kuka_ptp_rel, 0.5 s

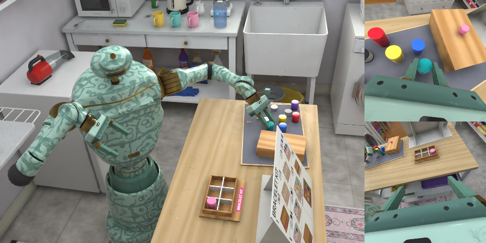R joints 91 45 -38 143 -125 101 10, 398 -97 1101, 46 64 -62, 80 -60 -3, 110. L joints 134 125 -112 122 -139 71 5, 387 590 913, 65 27 -72, 38 -93 -1, 34. Torso joints 214. Base. Camera 1510 -268 2013, -74 28 -61, 42 91 -8

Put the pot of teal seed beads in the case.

R: PTP_REL {A1 0.39, A2 -0.07, A3 0.13, A4 -0.08, A5 0.20, A6 0.21, A7 0.02}
L: PTP_REL {A1 0.10, A2 -0.51, A3 2.86, A4 0.60, A5 0.47, A6 3.19, A7 -1.07}
L: GRIP(24.5)
SET_torso({t1 -1.6})
